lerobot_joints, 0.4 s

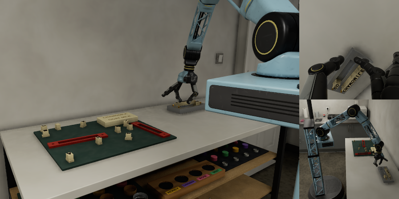R joints 37 50 -1 93 10 34 -66, 658 -434 91, 9 3 -100, 93 35 10, 27, tips 0 -27 176, 30 124 157, 0 24 178, -30 123 159. Torso joints 665. Base. Camera -106 765 395, 64 -74 -21, -75 -66 2
{"j1.pos": 36.8, "j2.pos": 50.5, "j3.pos": -1.3, "j4.pos": 92.7, "j5.pos": 10.1, "j6.pos": 33.9, "j7.pos": -66.2, "grip.pos": 18, "thumb_x.pos": 0.0, "thumb_y.pos": -26.5, "thumb_z.pos": 175.7, "index_x.pos": 30.3, "index_y.pos": 124.0, "index_z.pos": 157.3, "middle_x.pos": 0.0, "middle_y.pos": 24.0, "middle_z.pos": 178.0, "ring_x.pos": -30.3, "ring_y.pos": 123.0, "ring_z.pos": 158.6, "t1.pos": 665.3, "forward.pos": 0.0, "left.pos": 0.0, "turn_left.pos": 0.0}

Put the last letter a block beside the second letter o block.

{"j1.pos": 33.1, "j2.pos": 45.8, "j3.pos": 4.9, "j4.pos": 104.0, "j5.pos": 2.6, "j6.pos": 29.2, "j7.pos": -77.2, "grip.pos": 18, "thumb_x.pos": 0.0, "thumb_y.pos": -26.9, "thumb_z.pos": 175.7, "index_x.pos": 30.3, "index_y.pos": 124.8, "index_z.pos": 156.6, "middle_x.pos": 0.0, "middle_y.pos": 24.5, "middle_z.pos": 178.0, "ring_x.pos": -30.3, "ring_y.pos": 124.8, "ring_z.pos": 156.5, "t1.pos": 665.3, "forward.pos": 0.0, "left.pos": 0.0, "turn_left.pos": 0.0}
